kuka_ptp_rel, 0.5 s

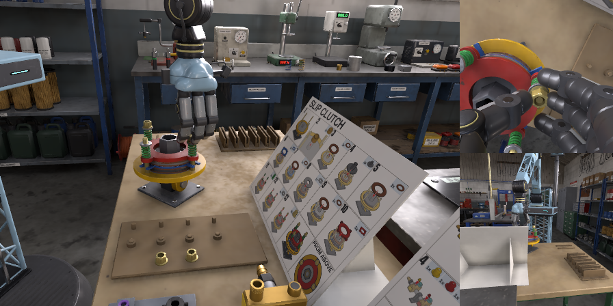R joints -17 37 -10 105 10 39 46, 706 105 1029, 0 0 -100, 70 -71 0, 14, tips 0 -16 175, 30 10 176, 0 21 180, -30 9 176. Torso joints 622. Base. Camera 991 -570 1308, -24 88 -41, 96 28 4

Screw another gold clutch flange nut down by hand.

PTP_REL {A1 -10.03, A2 2.15, A3 -13.35, A4 -0.28, A5 12.95, A6 2.20, A7 44.05}
GRIP(0.0)
SET_thumb({thumb_x 0.0, thumb_y -2.4, thumb_z 0.8})
SET_middle({middle_x 0.0, middle_y 1.5, middle_z 0.3})
SET_ring({ring_x 0.0, ring_y 1.3, ring_z 0.0})
